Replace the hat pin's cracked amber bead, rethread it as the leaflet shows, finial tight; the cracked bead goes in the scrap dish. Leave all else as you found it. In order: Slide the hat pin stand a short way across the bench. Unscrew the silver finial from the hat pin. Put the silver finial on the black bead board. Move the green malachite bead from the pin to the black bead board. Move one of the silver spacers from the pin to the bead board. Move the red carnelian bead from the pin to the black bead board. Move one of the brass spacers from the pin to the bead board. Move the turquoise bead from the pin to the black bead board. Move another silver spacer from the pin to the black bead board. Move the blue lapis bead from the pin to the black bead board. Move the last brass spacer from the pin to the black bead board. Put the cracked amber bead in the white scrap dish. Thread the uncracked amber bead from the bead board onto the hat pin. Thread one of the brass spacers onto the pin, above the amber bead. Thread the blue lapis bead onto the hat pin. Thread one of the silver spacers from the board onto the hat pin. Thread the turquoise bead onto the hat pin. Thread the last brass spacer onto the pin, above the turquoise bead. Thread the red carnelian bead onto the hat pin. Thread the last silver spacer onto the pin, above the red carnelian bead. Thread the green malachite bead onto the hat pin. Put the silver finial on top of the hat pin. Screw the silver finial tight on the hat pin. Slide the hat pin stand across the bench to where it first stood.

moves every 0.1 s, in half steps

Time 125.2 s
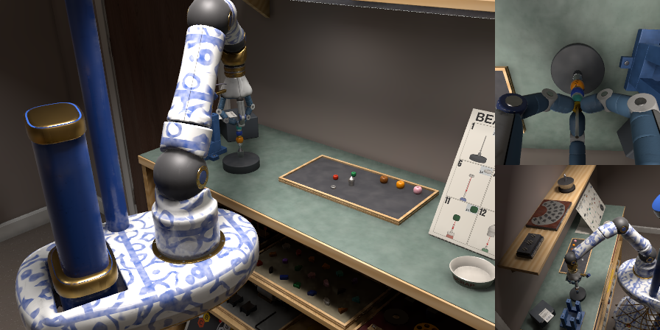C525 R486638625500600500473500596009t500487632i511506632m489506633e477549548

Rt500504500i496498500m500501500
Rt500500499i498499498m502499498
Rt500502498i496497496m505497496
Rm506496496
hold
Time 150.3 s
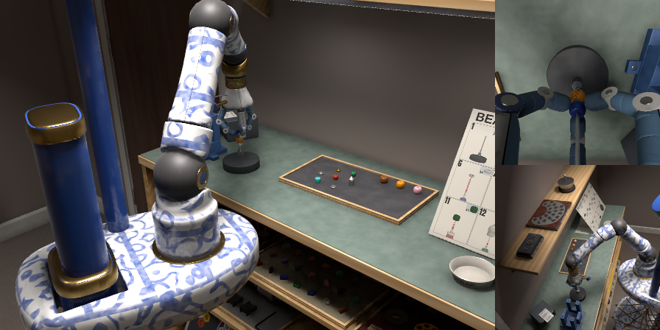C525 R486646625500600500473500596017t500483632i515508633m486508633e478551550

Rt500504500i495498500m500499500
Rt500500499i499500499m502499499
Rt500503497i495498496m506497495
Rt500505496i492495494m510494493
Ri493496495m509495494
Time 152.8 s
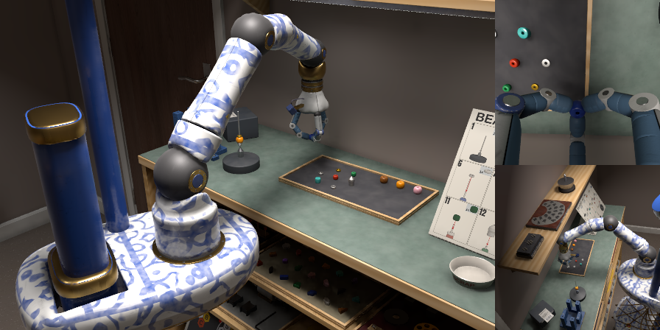C525 R540650615499600500473500596012t500485632i512507632m488507632e500559548

R555580490
R530586494
R512572497
R502552498
R498526500
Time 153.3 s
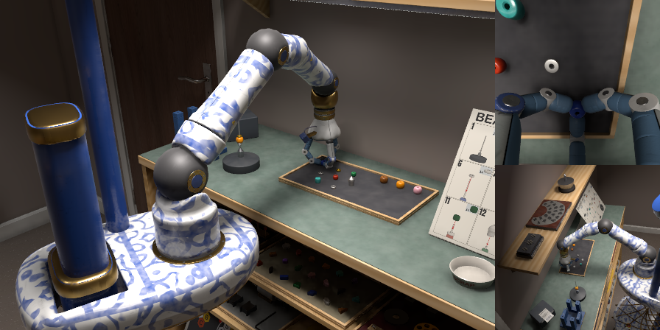C525 R547669613500600500473500596012t500485632i512507632m488507632e507569552

Rt500505497i492495495m509496494
Rt500504498i493496496m507497496
hold
Rt500503498i495497497m505497497
R500500500t500501499i498499499m502499499
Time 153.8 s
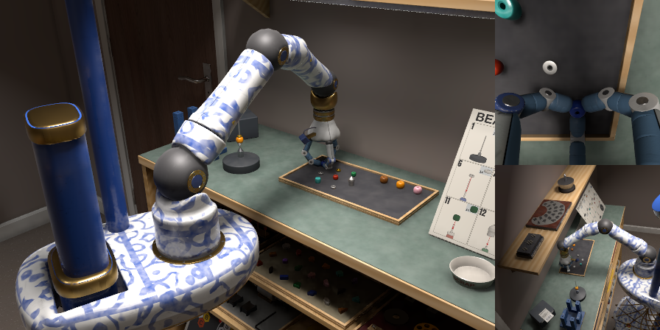C525 R547669613500600500473500596013t500485632i513507632m488507633e507569552

R500502500t500500499i500500499m500500499
Rt500499500i501501500m499501500
Rt500498500i501501500m499501500
R500500500t500498500i502501500m498501500
R500496500t500494500i505503500m494503500
R500480500t500495500
R498460500t500497500m496502500
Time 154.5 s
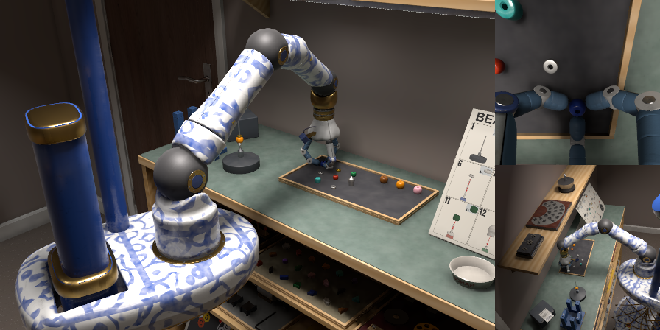C525 R547668614500600500473500596025t500479632i518509632m482510633e507568552

R492436501
R480420503i500501500
R457422507
R439430512
R425438515
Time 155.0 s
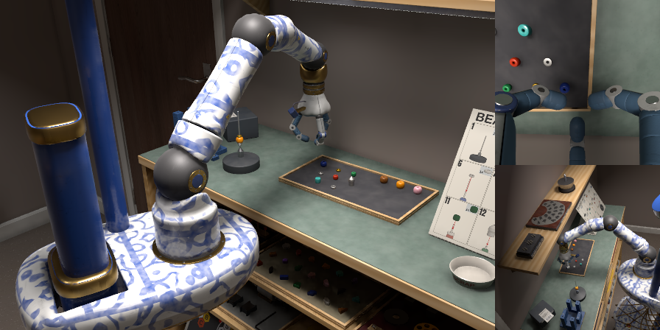C525 R538648615500600501473500596028t500478632i519511632m481511633e499559548

R421444516
R419446514498500502500
R419444516
R419446516
R419446514
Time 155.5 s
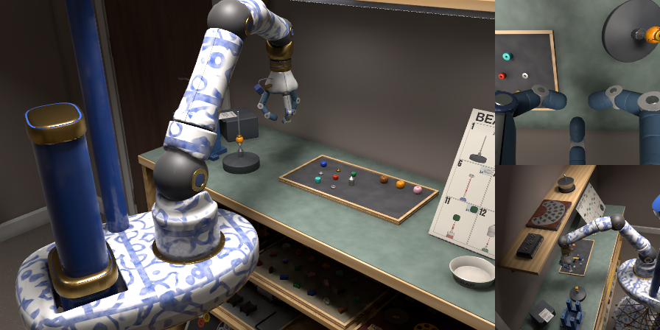C525 R515633619500600500473500596028t500478632i519511632m481511633e487551545

R419448514
R417456516
R414472518
R417486516
R433496511
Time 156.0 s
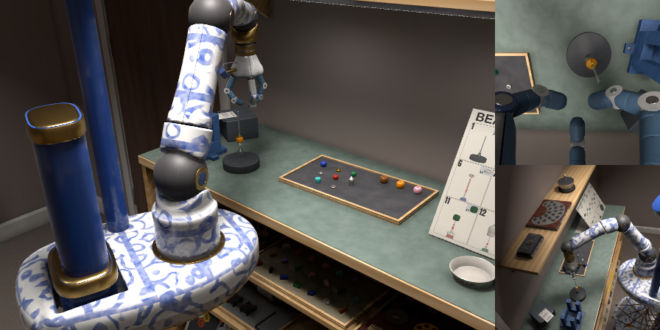C525 R492623624500600500473500596028t500478632i519511632m481511633e478547544

R455502507
R478502504
hold
hold
hold
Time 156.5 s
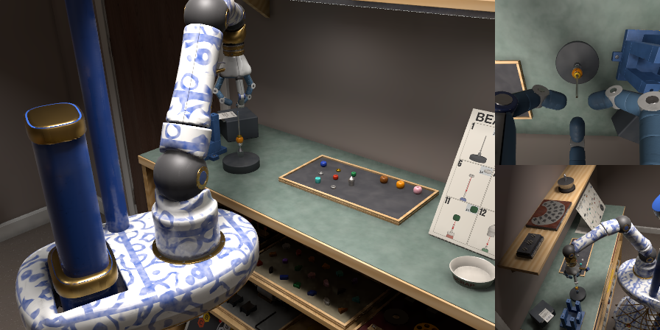C525 R486623625500600500473500596028t500478632i519511632m481511633e476547545

R502518500t500501500i499499499m501499499
R502538500t500503499i495497498m505497498
R500554498t500501500i499499500m501500500
R500564498t500503499i496498498m505498498
R500568498t500501501i501500501m500500501
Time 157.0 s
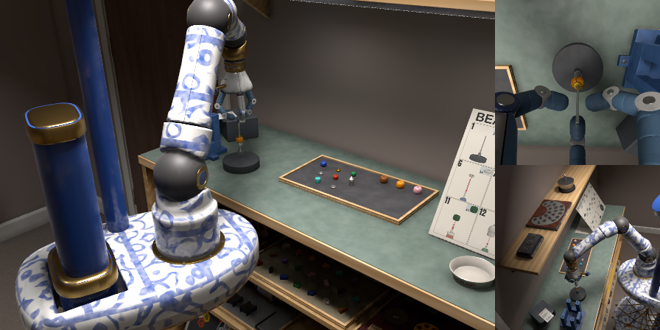C525 R486637625500600499473500596021t500481632i516509631m485509631e477549547

R500568500t500501500i497499499m503498499
R500554500t500500501i501501502m498501502
R500538498i501501501
R500520498m498501501
hold
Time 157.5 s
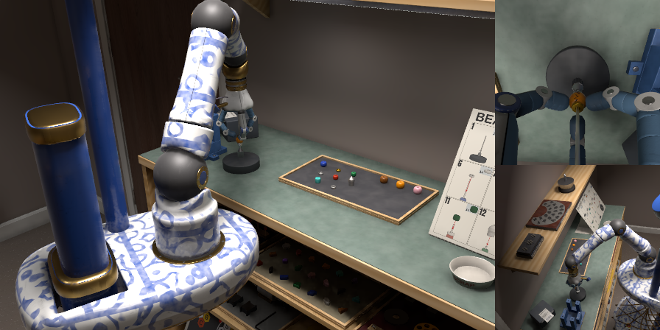C525 R486648625500600500473500596022t500481633i516510632m483510633e479552551

hold
hold
R500500500t500505500i496497500m504498500
hold
Rt500505500i496497500m504497500
Rt500504500i496498500m505497500
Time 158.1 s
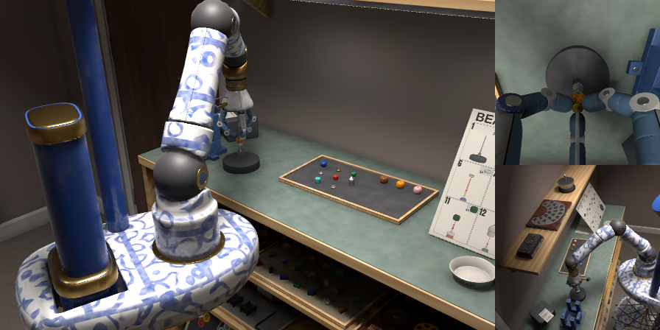C525 R486648625500600500473500596013t500486633i513507633m487507633e479552551

Rt500504500i496498500
Rt500504500i496498500m505498500
Rt500501499i498499498m502499498
Rt500502497i495497496m505497496
hold
Ri496498497m504498497
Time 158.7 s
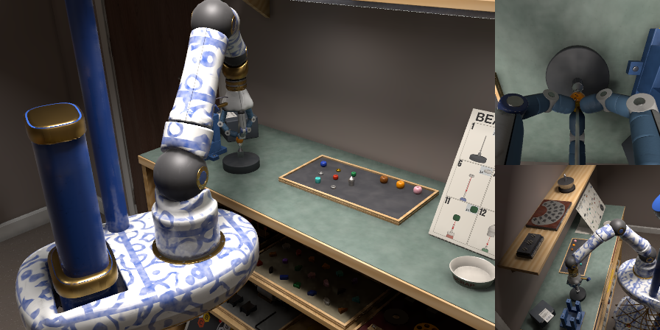C525 R486648625500600500473500596008t500488632i511506632m490505633e479552551

Rm505498497
Rt500503498i495497496m505498496
hold
hold
R500478500i495498497
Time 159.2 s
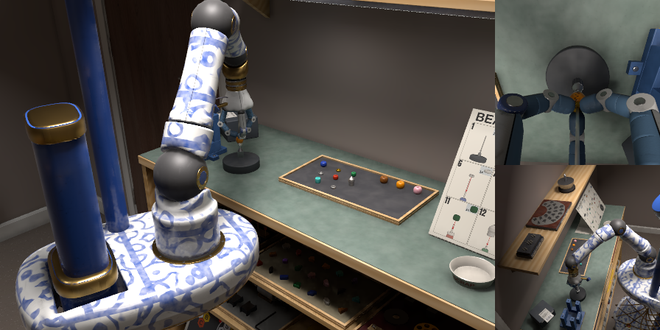C525 R486648625500600500473500596008t500488632i511506632m490505632e479552551

R500450500
R500424500
R500412500
R500414500t500504498i494497496m506497496
R504426498t500505497i493496495m507497496
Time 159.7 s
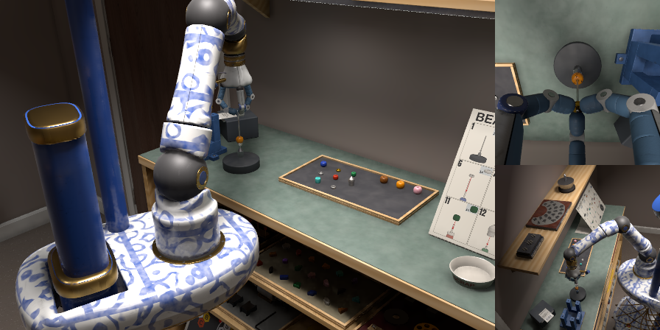C525 R486628625500600500473500596007t500488632i510506632m490505631e477548545

R529454482
R555484466
R569512457t500504497i494496495m505498497
R571534455t500503498i495497497m504499499
R571548457
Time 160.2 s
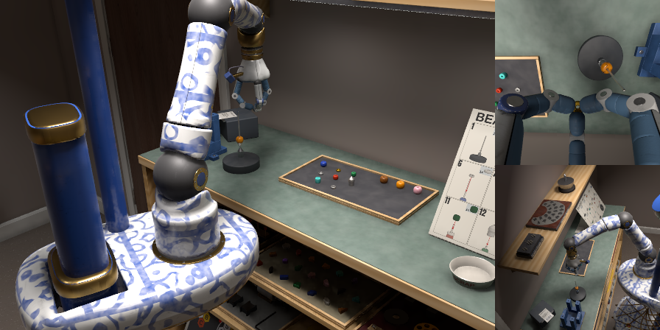C525 R500626616499600500473500596007t500488632i511506632m490505631e480545539

R567556457t500504498i494497496m504498498e515500491
R565558459t500505497i493496495m505497497
R563558460t500505496i492495494m506497496
R565560459
R565560459
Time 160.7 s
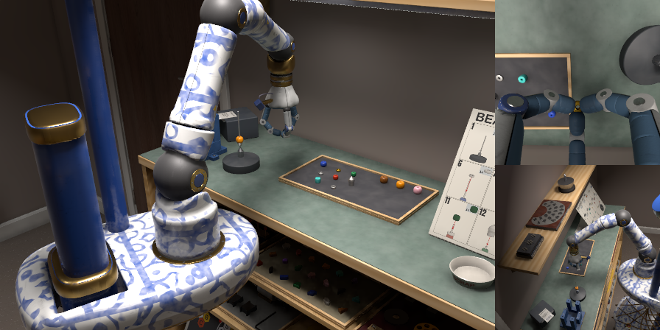C525 R517641606499600500473500596007t500488632i511506632m490505632e486546538

R559564462
R550572468
R534578478
R517580489
R504564496
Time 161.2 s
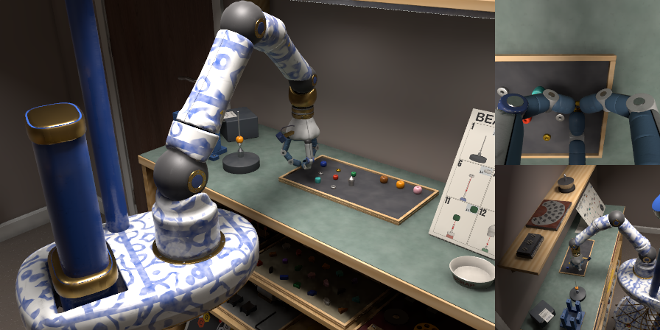C525 R530663597499600500473500596007t500488632i511506632m490505632e496553541

R500542498
R500520498
Rt500503498i495496496m503499499
hold
hold
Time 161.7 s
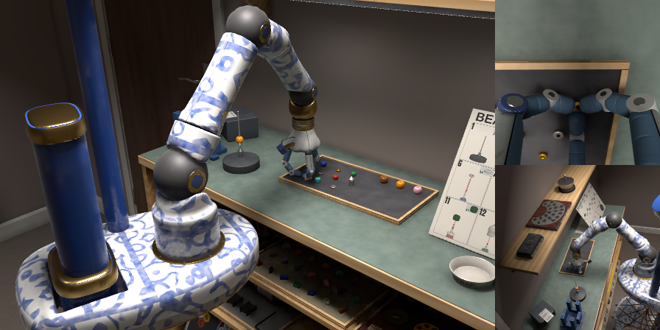C525 R531669597500600500473500596007t500488632i511505632m490505632e498555543

R500500500t500502499i497498498m502500499
Rt500500499i499500500m501500500
R500502500t500499500i501501500m499500500
Rt500498500i502501500m498501500
R500500500t500497500i503502500
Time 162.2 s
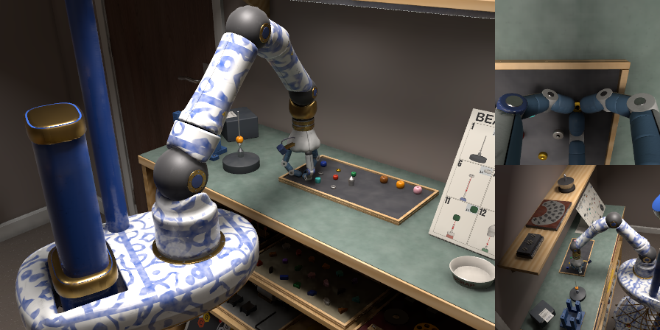C525 R531669597500600500473500596009t500487632i511506632m489505632e498555543

R498496500t500497500i503502500m498502500
R500482500t500495500i505503500m495503500
R500468500m495503500
R500450500t500497500
R500440500
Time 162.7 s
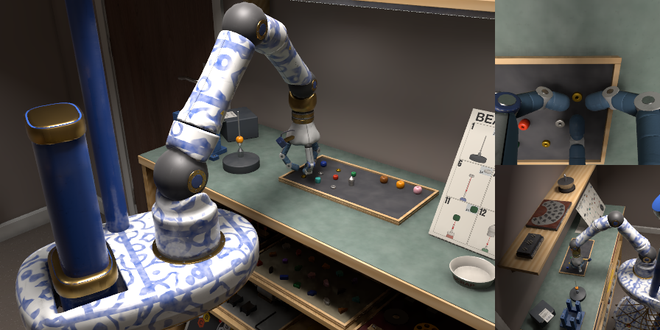C525 R530662597500600500473500596021t500481632i517509632m484509632e496552541

R500450500
R500464500
R500482500
hold
hold
hold
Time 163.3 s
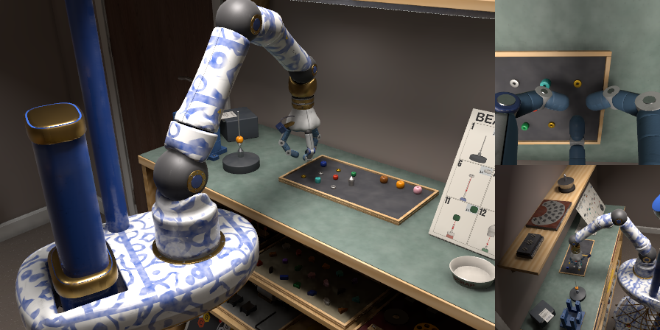C525 R530654597500600500473500596022t500481632i517509632m483509632e493549538

Rt500497503i502502503m498502503
Rt500484511i513508511m486508511
Rt500462517i533519517m467520517
Rt500448511i546527511m454527511
Rt500459503i541523502m459524502
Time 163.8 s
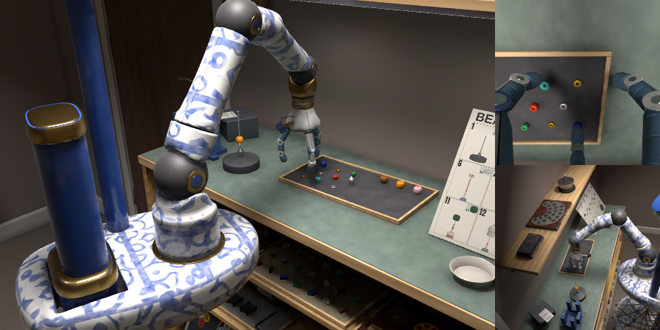C525 R530654597500600500473500596093t500445649i547527650m453527649e493549538

Rt500473497i524514497m476514497
hold
Rt500495499
hold
R500496500t500510500i495497500m505497500
R498488502t500513500i490495500m510494500
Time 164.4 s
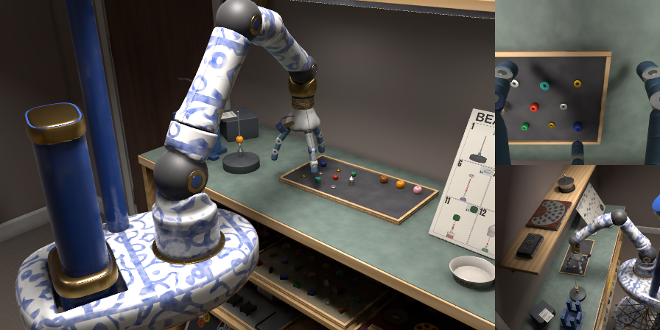C525 R530654597500600500473500596142t500421647i569540647m431540647e493549538

R494480504t500511500i490494500m510494500
R489476507t500508500i491495500m510494500
R481470511t500506500i491495500m510494500
R475466516i491495500m510494500
R468464520t500505500i491495500m510494500
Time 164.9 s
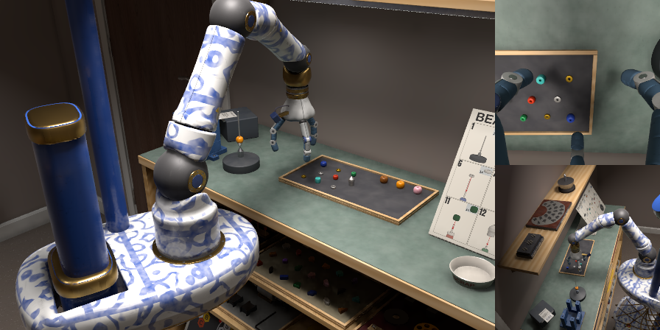C525 R526647600500600500473500596108t500436647i554531647m448530647e490547537

R464464521t500506500i491495500m510494500
R464464521t500508500i491495500m510494500
R464464523t500508500i491494500m510494500
R464466523t500508500i490494500m510494500
R462466521t500508500i490494500m511494500
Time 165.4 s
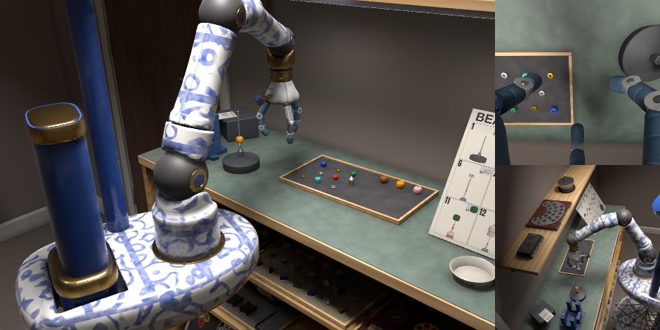C525 R516637606500600500473500596079t500447647i540523647m462522647e484545537

R464464521t500508500i489494500m511494500
R464464523t500510500i489494500m511494500
R464466523t500512500i489494500m511494500
R464466523t500512500i489494500m505497500
R464466523t500513499i494497499m505497499
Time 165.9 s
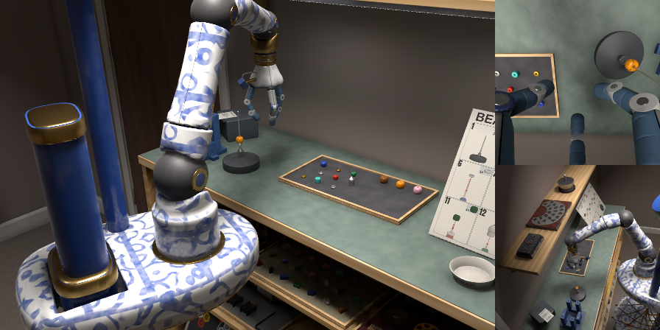C525 R506627612500600500473500596045t500463647i524514647m477513647e481544537

R462468523t500513499i496497499
R460470523t500503499i495497498m505497498
R458476525t500504498i491495497m508495497
R458484527t500504500i500500501m500500501
R456492529t500502500i499500500m500500501
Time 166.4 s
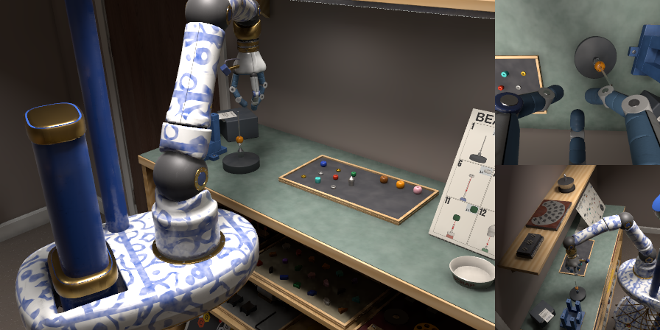C525 R495619619500600500473500596026t500474645i516509645m484509645e478545540

R460498525t500505499i496497498m504498498
R466500520t500501501i503501501m498501501
R475502514t500501501
R483504511i505503502m495503502
R489502507
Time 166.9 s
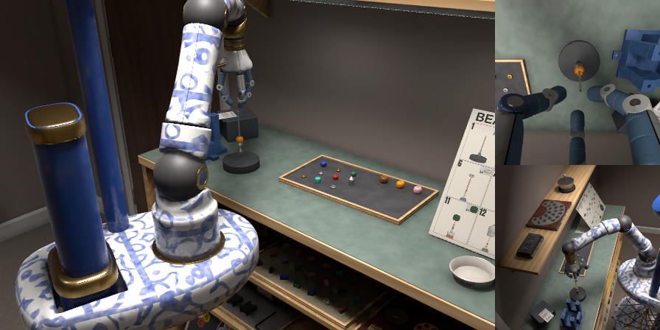C525 R486620624500600499473500596029t500477646i520511647m481511647e476547544

hold
hold
hold
R500514500
R500532500
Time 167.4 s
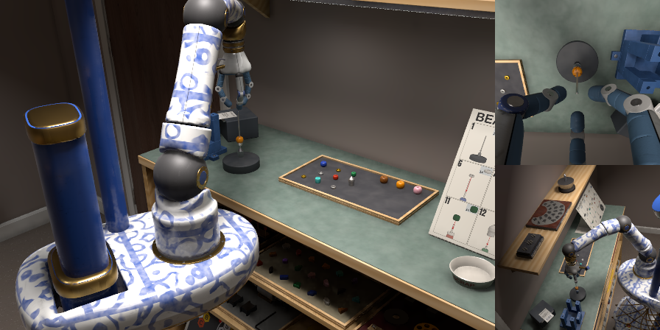C525 R486622625500600500473500596031t500477647i520511647m480512647e476547545

R500548498
R500558498
R500562498
R500560500
R500560500
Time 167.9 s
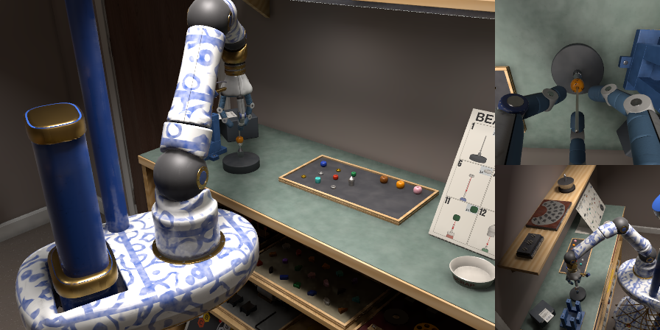C525 R486639625500600499473500596031t500477647i520511647m480512647e477549548

R500558498
R500548498
R500534500
R500516500
hold
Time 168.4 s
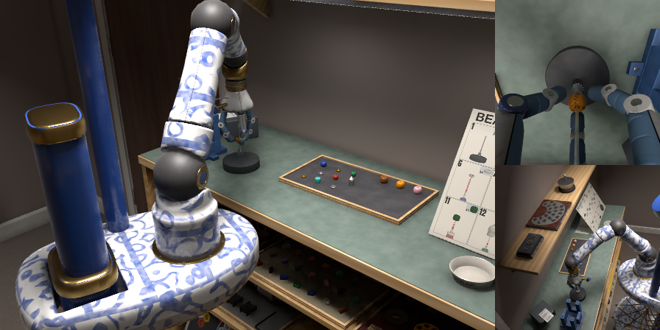C525 R486648625500600500473500596031t500477647i520511647m480512647e479552551

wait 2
Rt500503500i497499500m503498500
Rt500505500i495497500m505497500
Rt500505500
Rt500505500i495497500m505497500
Rt500505500i495497500m505497500
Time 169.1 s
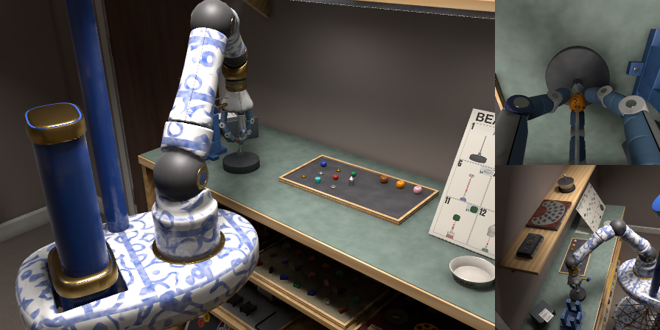C525 R486648625500600500473500596020t500482647i515509647m484509647e479552551

Rt500503500i495497500m503498500
Rt500502499i496498498m504498498
Rt500505497i492496495m508495495
Rt500508496i490494494m511494494
Rt500506497i492496496m509495496
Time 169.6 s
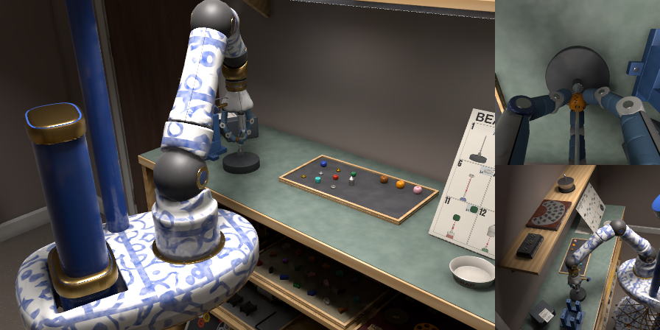C525 R486648625500600500473500596016t500484646i514508647m486508647e479552551

Rm508496496
hold
hold
R500482500
R500462500
R500442500
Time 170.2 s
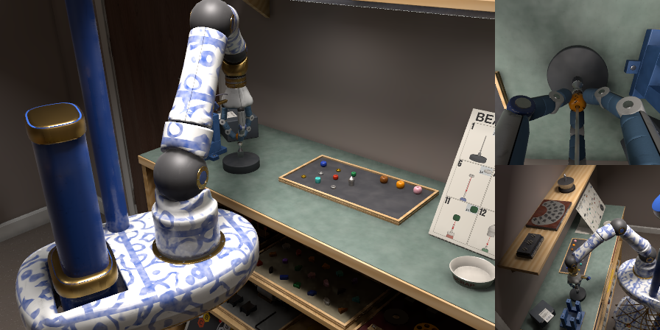C525 R486644625500600500473500596017t500484646i514508647m485508647e478551550

R500426500
R500422500
R500426500t500507497i491494495m510495495
R500432500500500500500t500508496i490494494m511494494
R502444496m512494494
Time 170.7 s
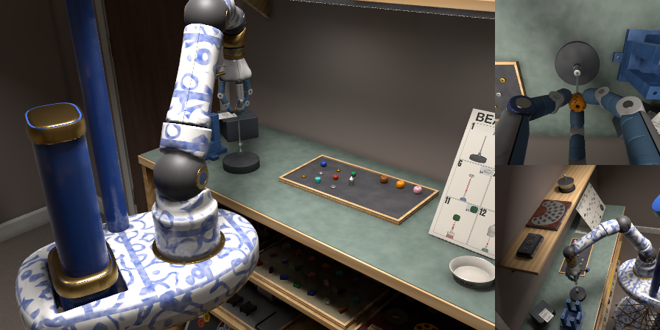C525 R486624625500600500473500596016t500484646i514507647m486508647e476547545

R520464473
R540482449i489494494
R551498430m511494494
R558508422
R562514418
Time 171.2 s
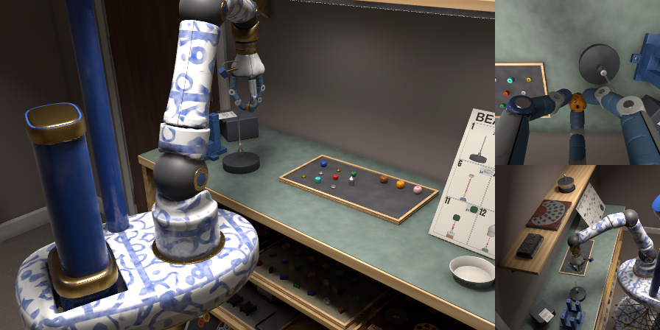C525 R496620610500600501473499596016t500484646i514508646m486508646e476541532

R562518418
R562518416
R560518416
R562518418
R562518420
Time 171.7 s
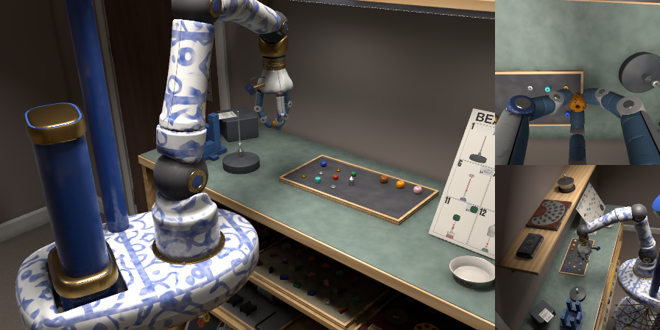C525 R514625587500600501473499596016t500484646i514508646m486508646e474537520

R562518418
R560518418
R560518418
R560518418
R560520418
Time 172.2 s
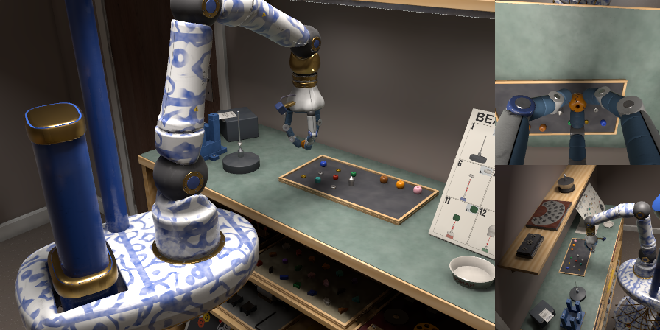C525 R531631564500600501473499596016t500484646i514508646m486508646e474536515

R562518418
R562518418
R560518420
R560518420
R560520418
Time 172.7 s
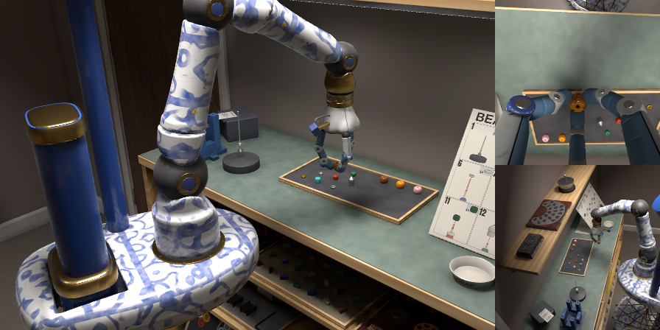C525 R548636541499600501473499596016t500484646i514508646m486508646e481538513

R562518418
R562516420
R564518420
R566518423
R566516423e552522496
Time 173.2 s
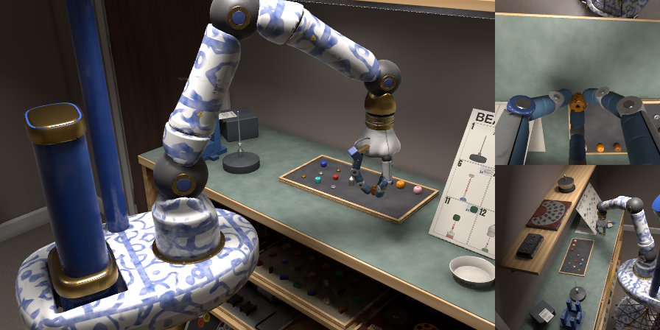C525 R566641519499600501473499596016t500484646i514508646m486508646e494542510

R568514423
R570514425
R570514425
R570514423
R570516425
